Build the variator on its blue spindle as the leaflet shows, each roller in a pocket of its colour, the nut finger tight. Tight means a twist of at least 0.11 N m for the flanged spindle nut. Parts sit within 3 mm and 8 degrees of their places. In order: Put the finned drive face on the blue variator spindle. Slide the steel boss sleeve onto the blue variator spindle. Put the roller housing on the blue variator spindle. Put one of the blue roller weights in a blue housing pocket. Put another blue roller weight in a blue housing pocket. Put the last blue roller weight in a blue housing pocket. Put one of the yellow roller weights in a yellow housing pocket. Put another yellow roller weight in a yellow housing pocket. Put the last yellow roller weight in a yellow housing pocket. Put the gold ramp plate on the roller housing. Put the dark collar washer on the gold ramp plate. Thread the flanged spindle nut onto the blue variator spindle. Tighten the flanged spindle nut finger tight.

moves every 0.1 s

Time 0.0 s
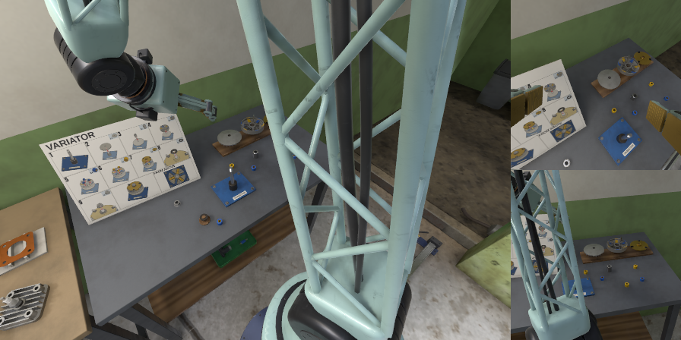C548 R445600399509574566599500487176e496444299

hold
B500498501
B500494503
B500488506
B500482509
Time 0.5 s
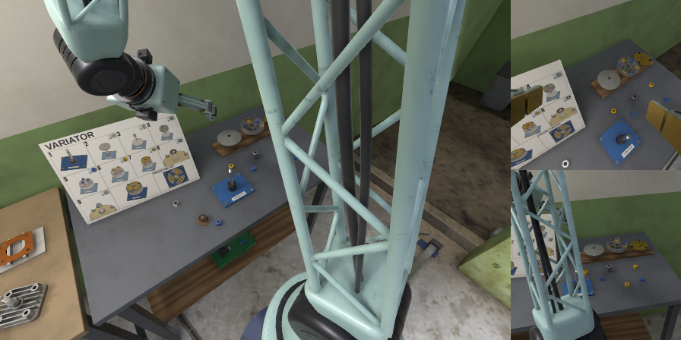C548 R445600399509574566599500487176e496444299

B500475513
B500469516
B499463519
B498458521
B498452524
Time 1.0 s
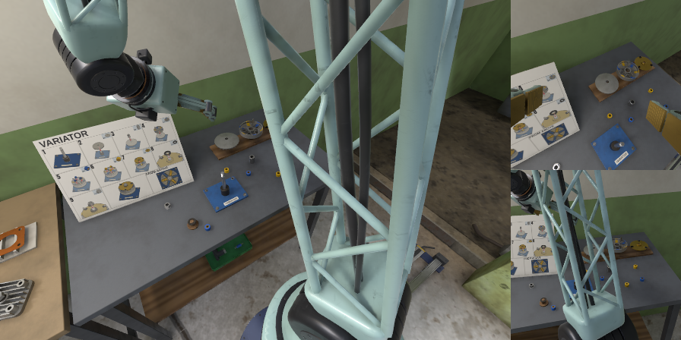C548 R445600399509574566599499487176e494444299

B497447526
B496443529
B494439531
B492436532
B490433534
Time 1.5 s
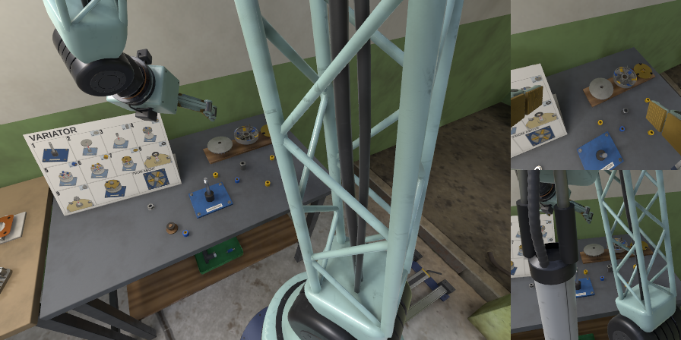C547 R445600399510574566599499487176e493444299

B488430535
B486429536
B484427537
B482427537
B480428537
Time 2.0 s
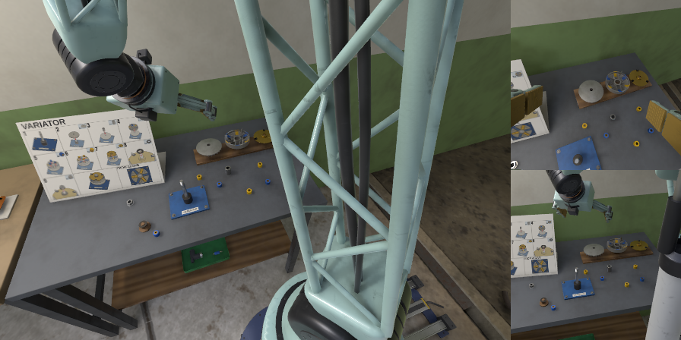C548 R445600399510574566599499487176e492444299

B478428537
B476429537
B474432536
B474435535
B474438534
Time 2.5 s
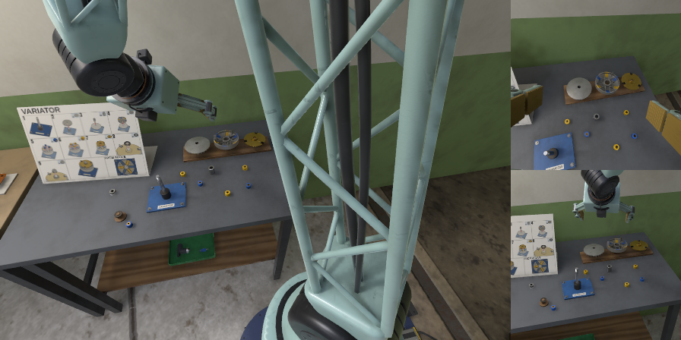C548 R445600399509574567599499487176e493444299

B473442532
B473447530
B474451528
B476455526
B477459524
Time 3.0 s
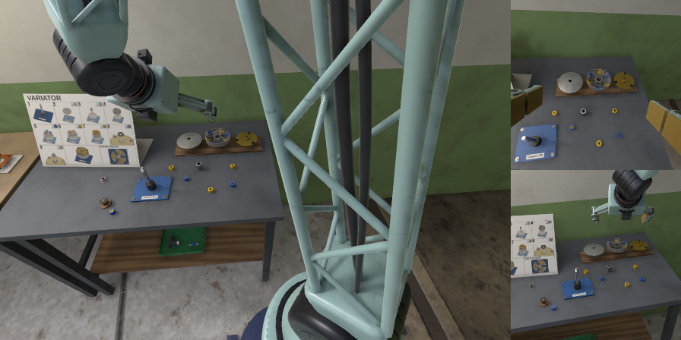C548 R445600399509574566599500487176e494444300

B479465521
B481470518
B484476515
B487481512
B491486509
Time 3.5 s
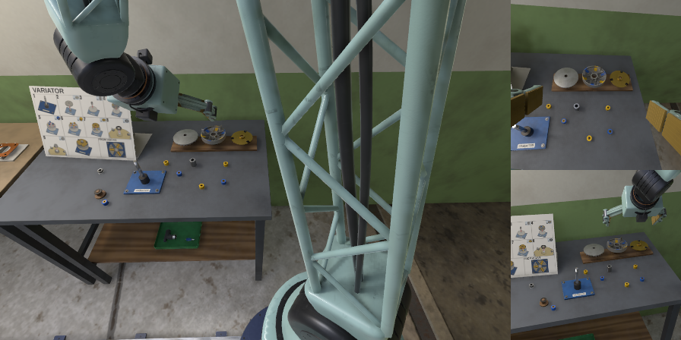C548 R445600399509574566599500487176e495444300

B494491506
B497496502
hold
hold
hold
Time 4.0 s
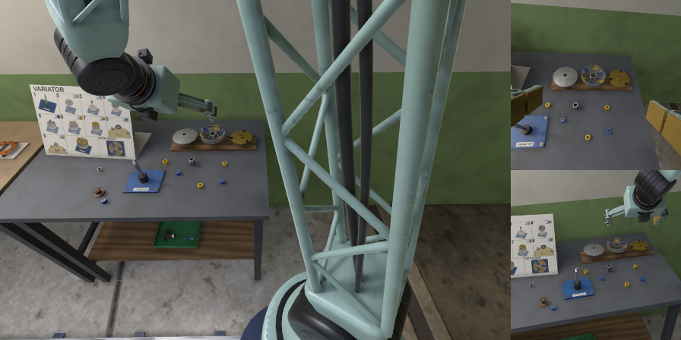C548 R445600399509574566599500487176e496444300

hold
hold
R500501500
R500506500e500506500
R500513500e500514500
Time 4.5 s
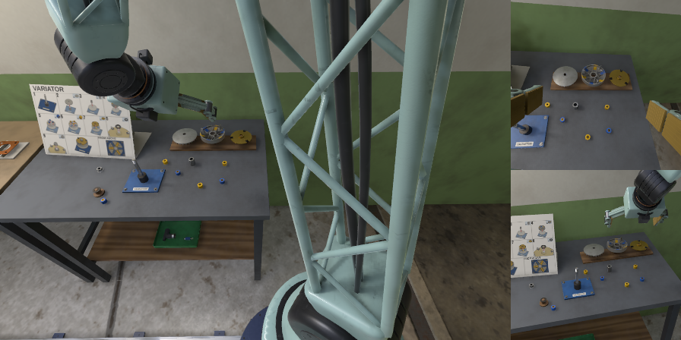C548 R445600399509574566599500487176e496443300

R500520500e500520500
R500525500e497523502
R500527500e496523503
R500524500e498522501
R500521500e501521500
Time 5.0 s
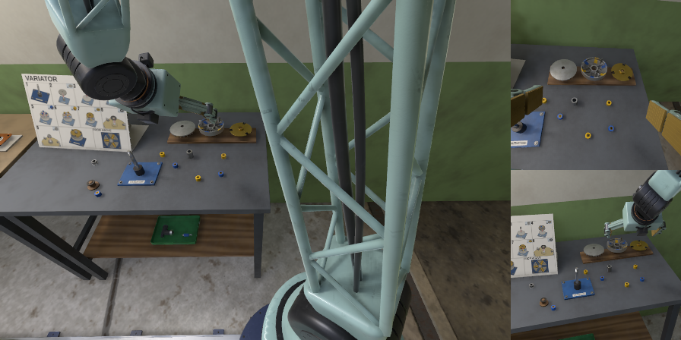C548 R445602399509574566599500487176e495444301

R500520500e502521499
R500522500e501522500
R500521500e501522499
R500522500e500522500
R500522500e500522500
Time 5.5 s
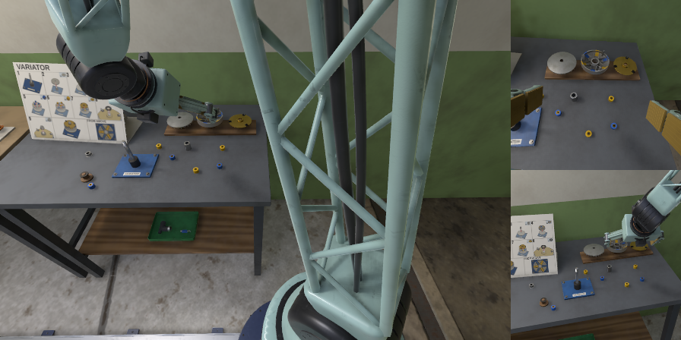C548 R445601399509574566599500487176e495444300

R500522500e500522500
R500518500e503521498
R500512500e506517496
hold
hold
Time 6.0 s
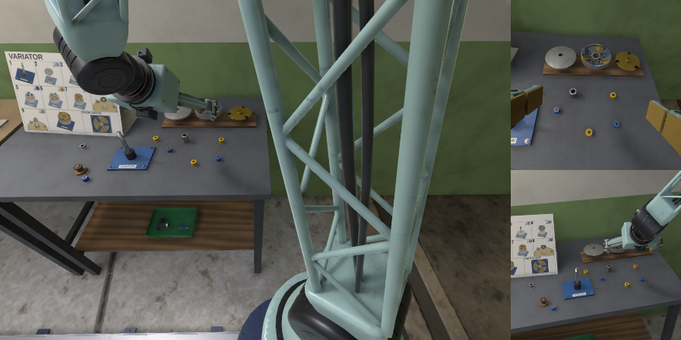C548 R445599399509574566599500487176e496444299

hold
hold
hold
R495504508500501500460
R489508517500503500460
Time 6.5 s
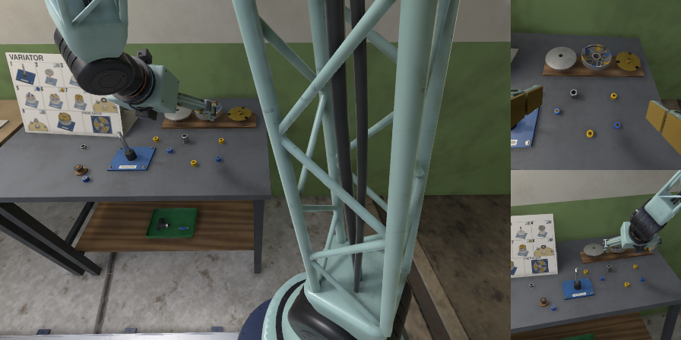C547 R444600401509574566599500486176e495445301

R482512526501505499460
R479512530502507499500
R475514536503510500465
R473516540503512500500
R471517542503514499500
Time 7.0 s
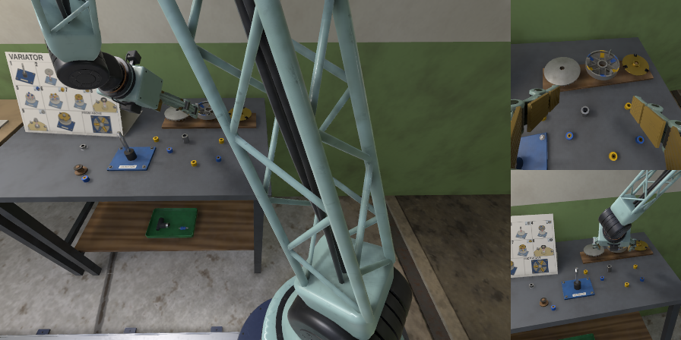C548 R432608419523574564595499468129e476455316

R471518542504515499500
R471518543505515499500
R472517542505514499500
R472518542504513499500
R475519540504511500500
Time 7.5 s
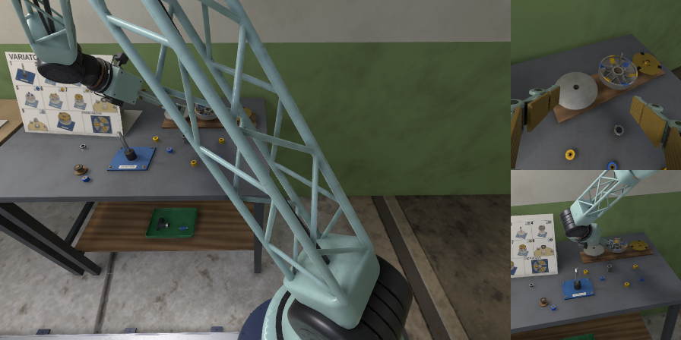C548 R417617440542571556582497443129e452476336

R480519535504508500500
R486518529504505500500
R493517520
R499515513503500500500
R501508506
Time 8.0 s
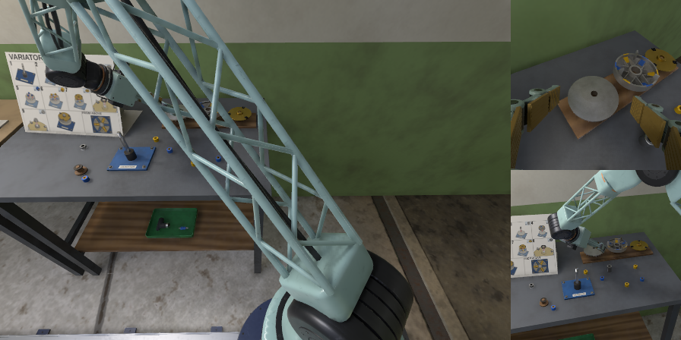C548 R412626452547569554576498436129e442491348

hold
hold
hold
R504508505
R507516510
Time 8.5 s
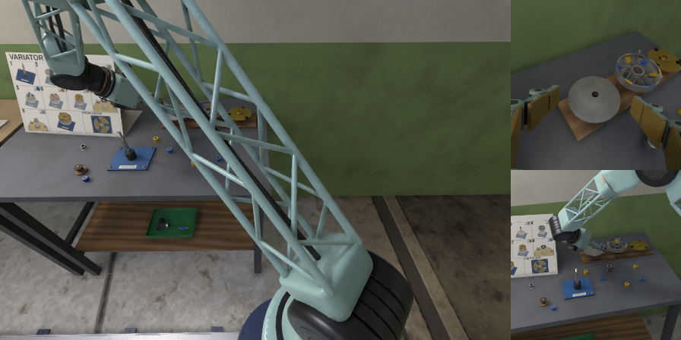C548 R413628453547569556577499436129e442492349

R509522513501499501500
R508519511
R508515508
R505511506
R503505503
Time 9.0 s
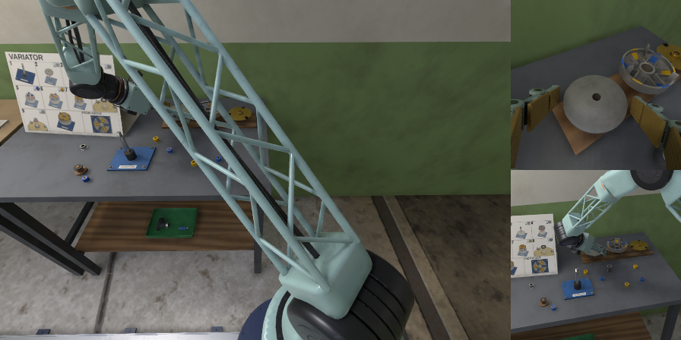C548 R417637458546569557578501437129e441496354

hold
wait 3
R500500500500500500469
hold
hold
hold
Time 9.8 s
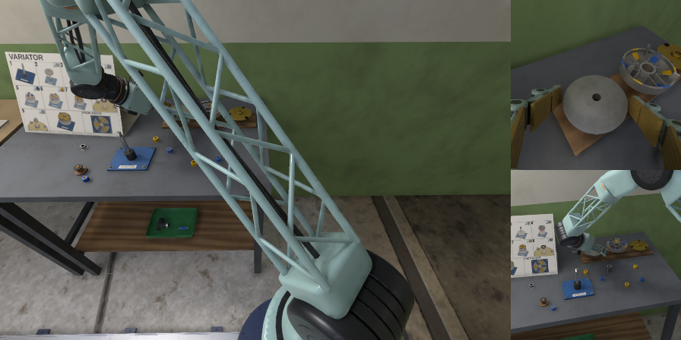C548 R417637458545569557578501437118e442496354

hold
hold
hold
hold
R499489499
R498478497500498500500
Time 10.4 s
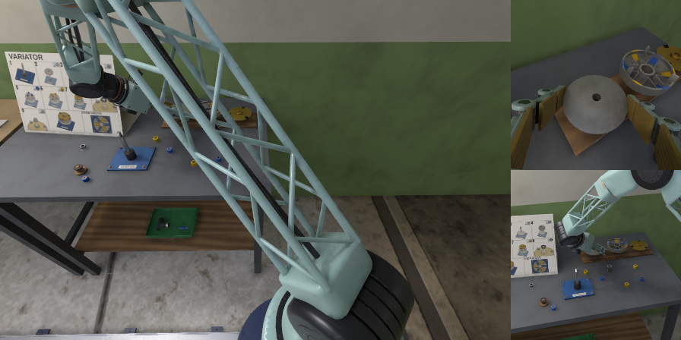C548 R417634458545568557578501437110e442496353

R494468489500494500500
R490467480500490500500
R485470470500486500500
R483477465499483500500
R483484465499482499500
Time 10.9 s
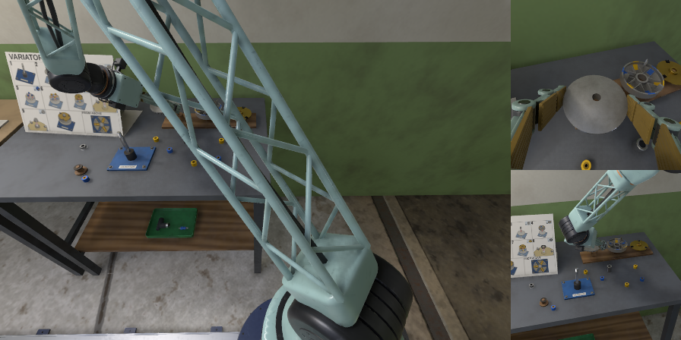C548 R410620445530568567591501458110e449480339

R483487467499481499500
R483490469498481500500
R484491469498481500500
R485492469498481501500
R484492469499481501500
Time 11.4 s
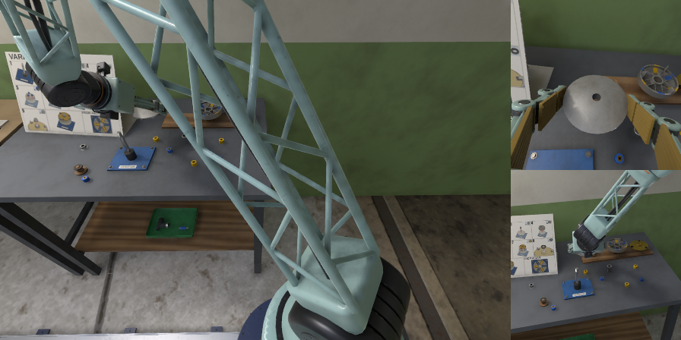C548 R401615428505568573600500493110e457467325

R484491468499481500500
R483492466498481500500
R482492464498481500500
R482491463498482500500
R482493464499485500500
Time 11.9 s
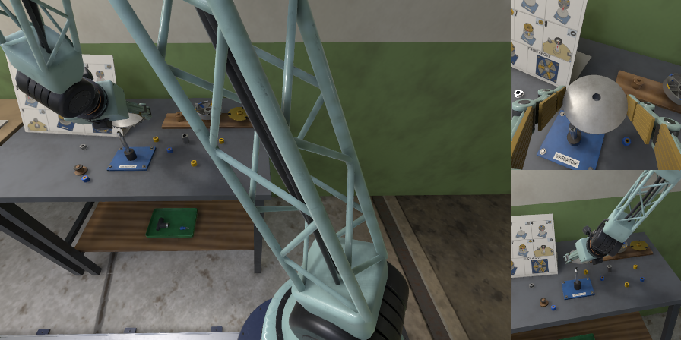C548 R392610409481568571597500526110e467458314

R483495467499488500500
R486502476499492500500
R491506484
R495506493
hold
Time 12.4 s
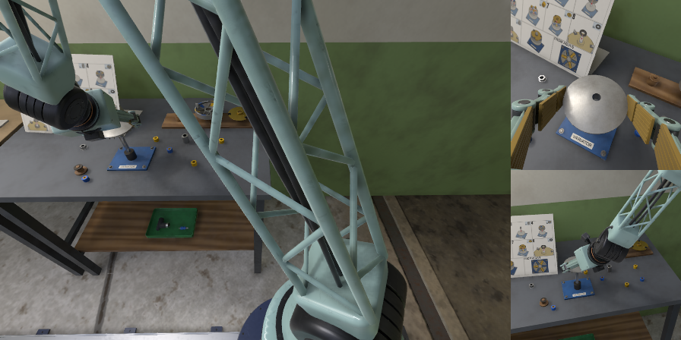C548 R387612399475569568594500535110e467457309

hold
hold
R500499501500499500500
hold
R500503500
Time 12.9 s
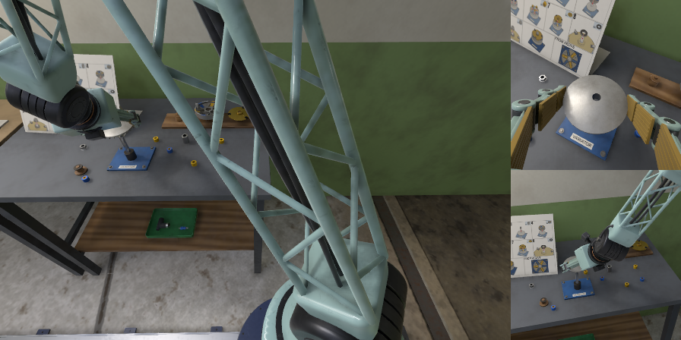C548 R387612400474569568593500536110e467457309

R500509500
R500513500
R500512500500500501500
R501511499
R501511500
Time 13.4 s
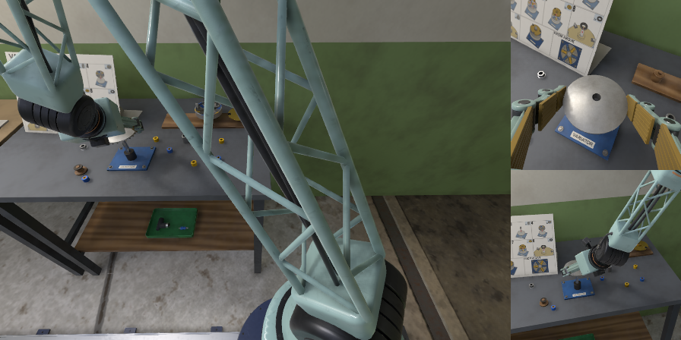C548 R387618400474569568593501536110e464459311

R500513500
R500515500
R500520500
R500524500
R500527500
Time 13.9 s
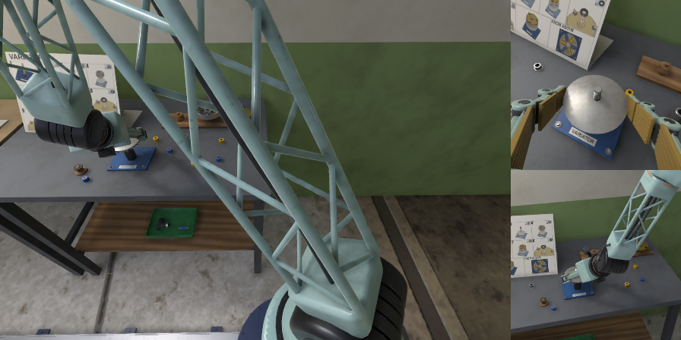C548 R387628400474569568593501536110e457464315

R500526500
R500521500
R501515500
R500508499
hold
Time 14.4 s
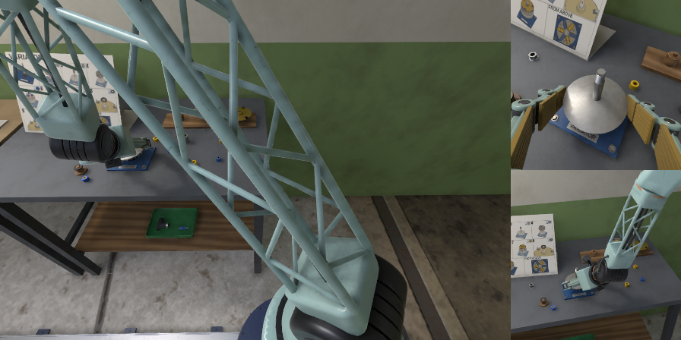C548 R387637400474568568593501536110e450470319

R500501500
hold
hold
R500500500
hold
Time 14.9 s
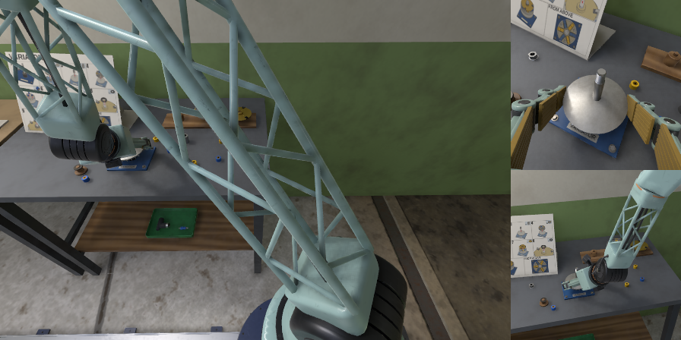C548 R387637400474569568593501536110e450470319

hold
hold
hold
hold
hold
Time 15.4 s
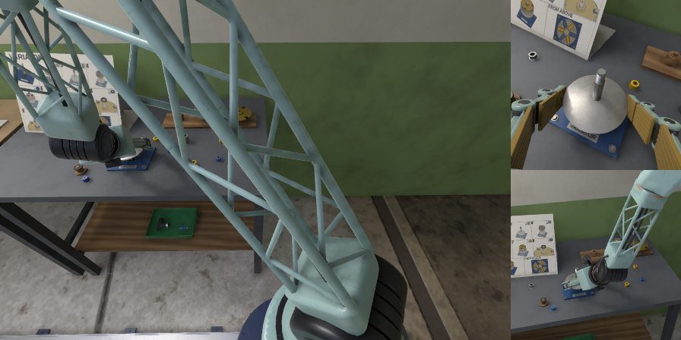C548 R387637400474569568593501536110e450470319

hold
R500500500500500500516
hold
hold
hold
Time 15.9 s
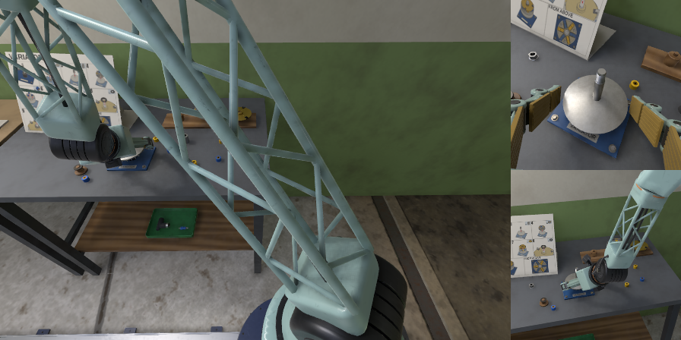C548 R387637400474569568593501536126e449470319

R500498500
R501489497
R503478494
R506467492500501500500
R510461493499502500500
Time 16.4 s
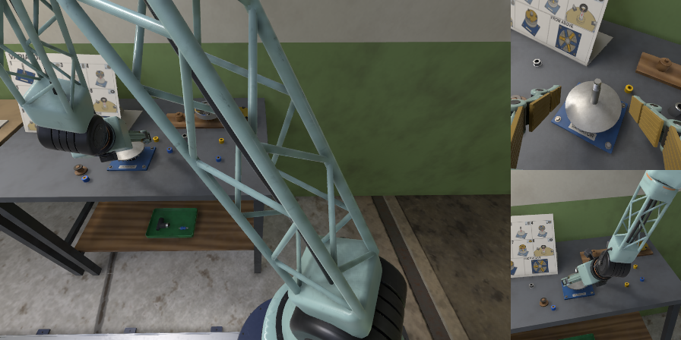C548 R389627397474568568594501535126e456465315

R519457496499503499500
R530459501499504499500
R541469507498505499500
R549481514498506499500
R552492519498506499500
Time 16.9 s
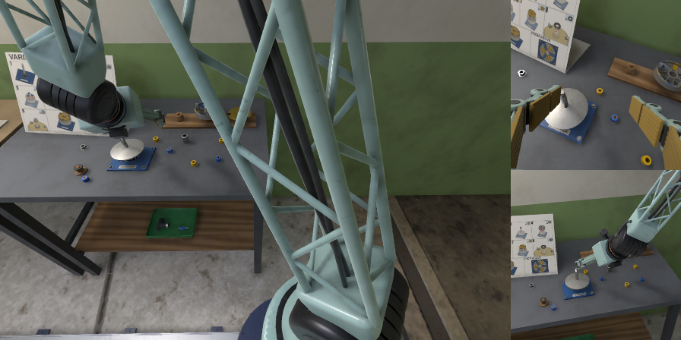C548 R408610400479571568596501528126e477452308

R552500521499506499500
R552506522499506498500
R546511521499506498500
R537517519
R527521516500504499500
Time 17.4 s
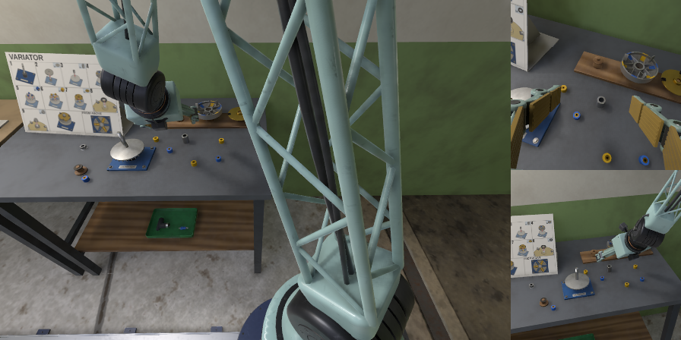C548 R431615411484572567598501521126e487450314

R514523511
R504519507
R500512503
R500504501500501499500
hold
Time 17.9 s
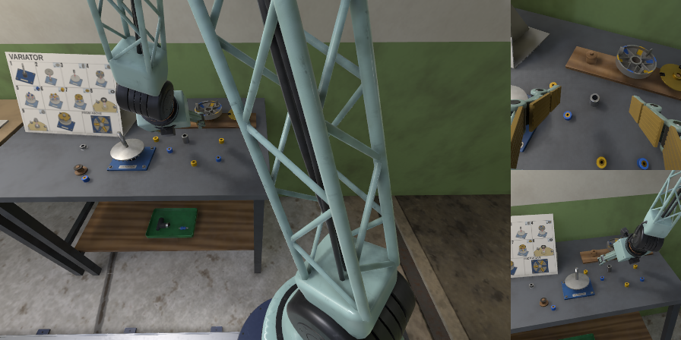C548 R433621414486572568598500519126e482454321

hold
R499508503500500500460
R499516507500500500460
R498523511500500500460
R498524512500500500460
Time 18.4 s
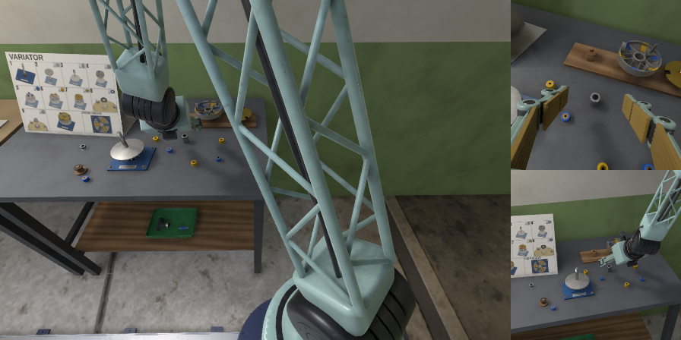C548 R432628417487573567598500519094e478458326

R498524513500500500460
R498524513500500500460
R498520510501500500467
R498517508
R499512506
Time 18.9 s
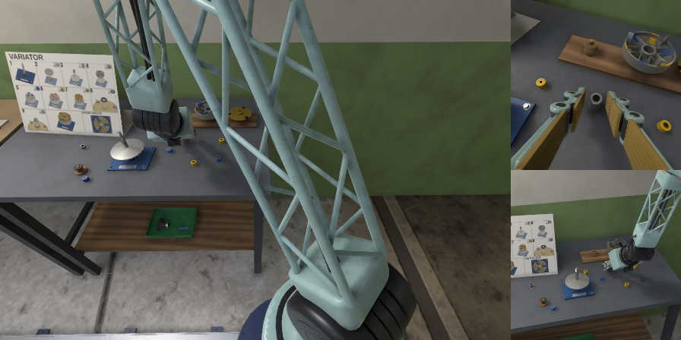C548 R431639422487572568598500519040e470466337

R499509506
hold
hold
hold
R500500500
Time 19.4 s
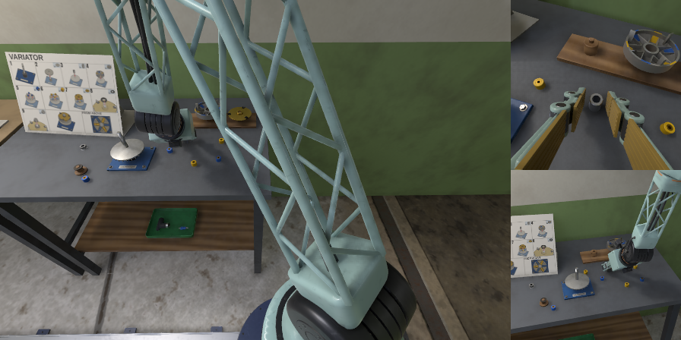C548 R431641424487572568598500519040e468468339

R500500500500500500470
R500500500
hold
hold
hold
hold
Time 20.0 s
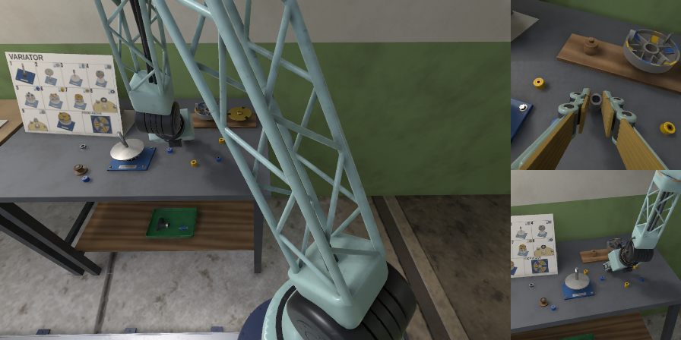C548 R431641424487572568598500519022e468468339

hold
hold
R500490500
R498480499
R493470496499499500500
R486467493499498500500
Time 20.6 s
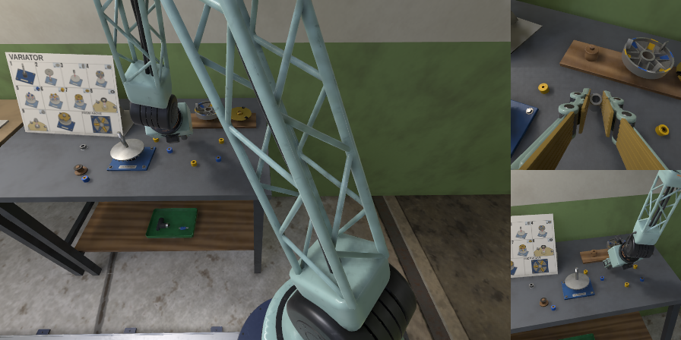C548 R430634423487572568598500519022e473463334

R477466487500497500500
R469467483500496500500
R463470481500495500500
R460472478500494500500
R458474478501494501500
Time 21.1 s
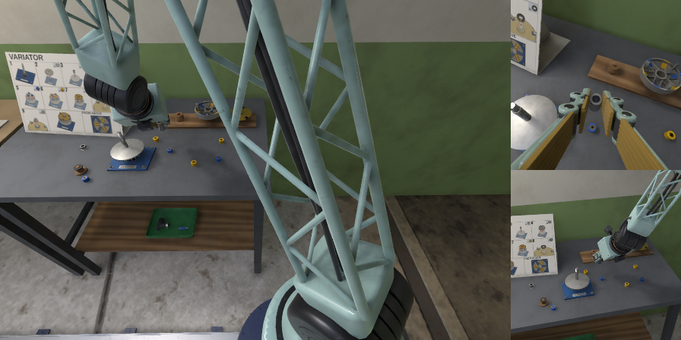C548 R414617414483573566597499526022e477455319

R458476478500494501500
R459477479500494501500
R461479480499495501500
R465483482500496501500
R470488485500497501500
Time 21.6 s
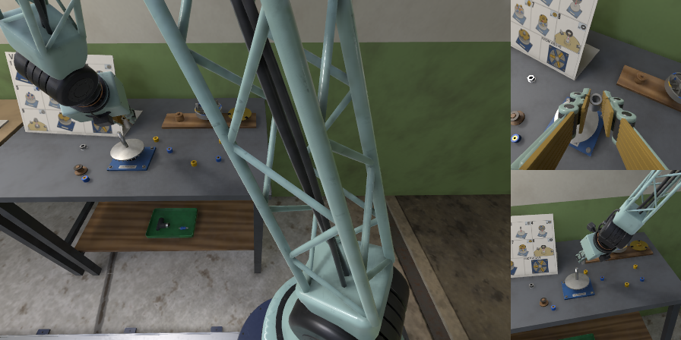C548 R394606403478573565594499533022e475453308

R479496489
R487502493500498501500
R493503497
R498501499
hold
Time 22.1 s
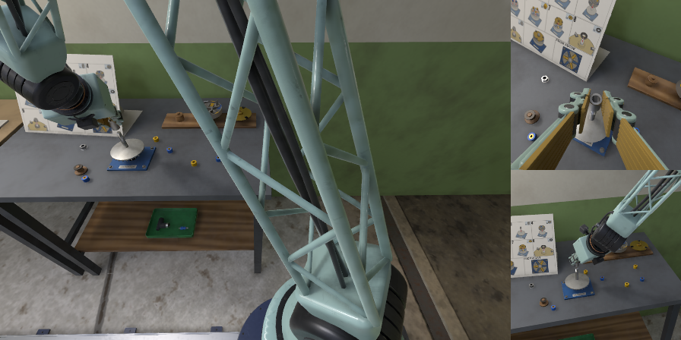C548 R387606399476572565593500536022e473454307

hold
R500506500
R500511500
R500513500
R500510499
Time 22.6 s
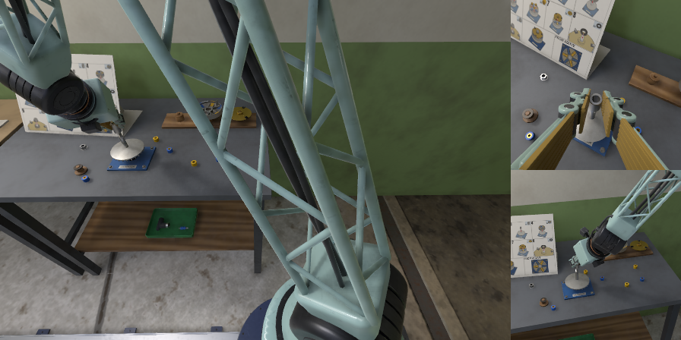C548 R387610399476573564593500536022e470455308

R500510499
R500511500
R500511500
R500511500
R501515500
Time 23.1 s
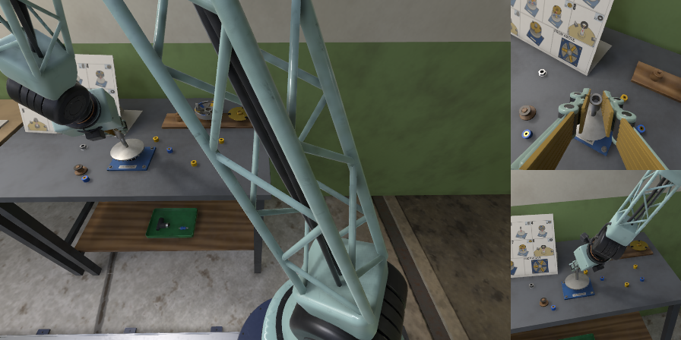C548 R387615399476573564593500536022e467458311

R500519500
R500521500
R500519500
R500514500
R500510500
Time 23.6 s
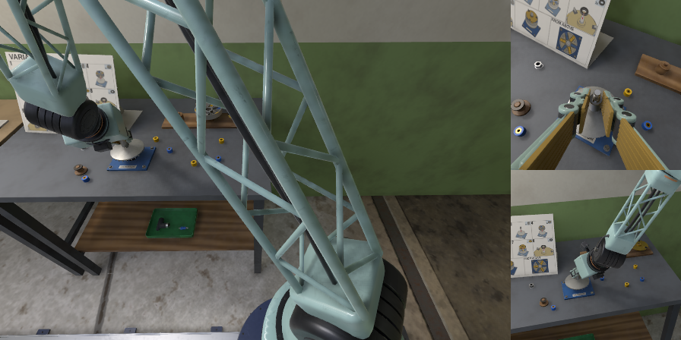C548 R387625399476573564593500536022e460462314

R500504500
hold
R500501500500500500500
hold
hold
R500500500500500500540
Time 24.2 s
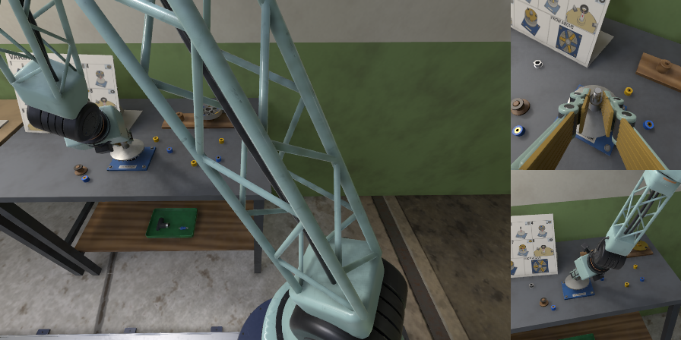C548 R387626399475572565593500536022e459463315

R500500500500500500540
R500499500500500500540
R500497500500500500540
R502490497500500500540
R504482494500500500540
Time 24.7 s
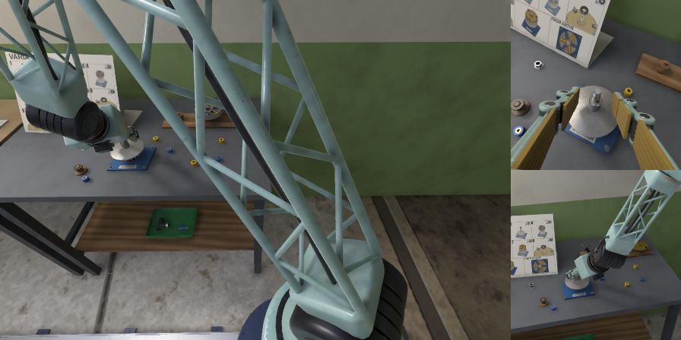C548 R387624399475572565593500536064e461462314

R509471494500502500540
R514466498500504500540
R526469510500507500540
R536478523500510499500
R541492534500512499500
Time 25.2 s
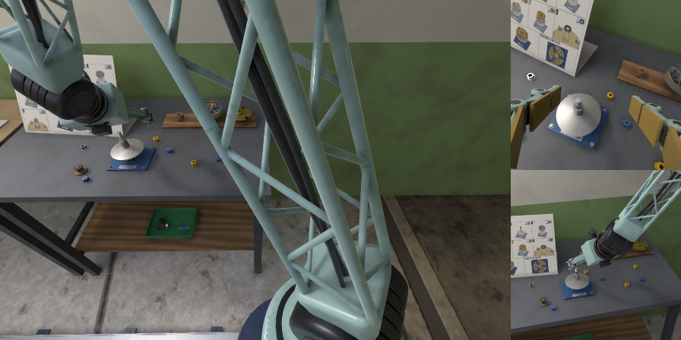C548 R398609402481572567596501527130e474454308

R542500538501514499500
R542507541501516499500
R540509540501518499500
R540508540502518499500
R541508540502518499500
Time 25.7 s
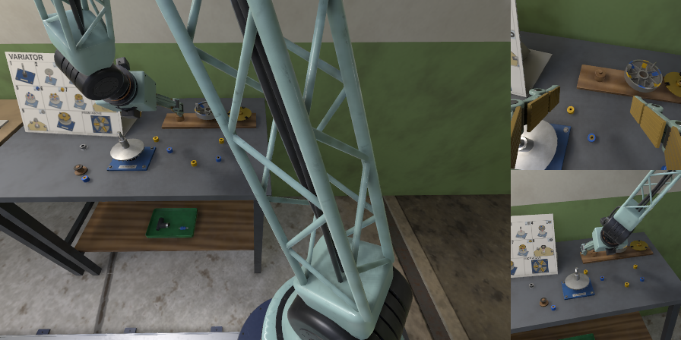C548 R419611422499572569600501501129e475456319

R542509540502517499500
R540509540502516499500
R539510539502515499500
R537511537502513499500
R533513533502510499500
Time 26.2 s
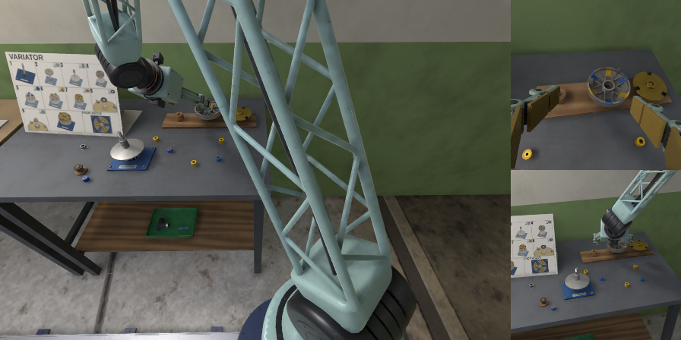C548 R439616442517572567597501474129e475462333

R526513527502507499500
R517514520502505499500
R509514514
R504509507501501499500
R502504502
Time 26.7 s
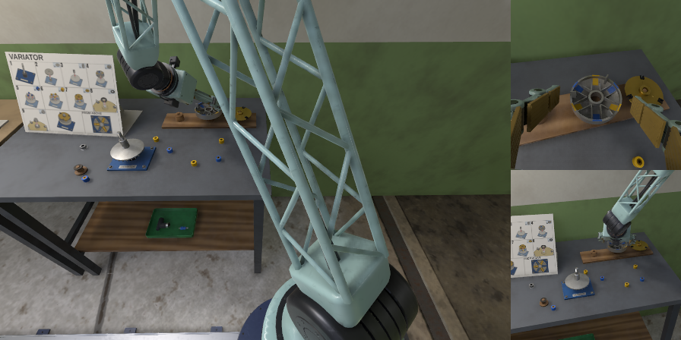C548 R447623452523571567594500467130e473467342

hold
hold
R502509506
R504517511
R505523515
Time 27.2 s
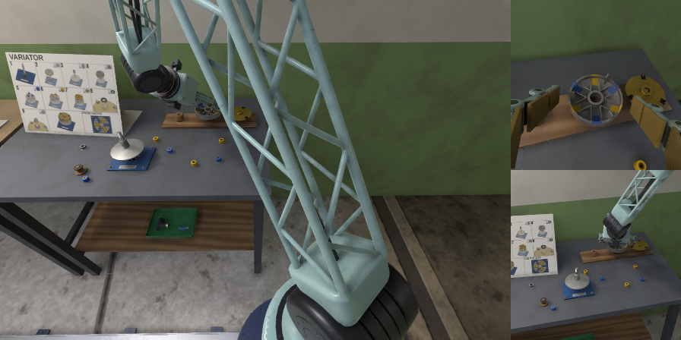C548 R448626454523571567594500467129e472470345

R504520512
R503516510
R502511507
R501505504
hold
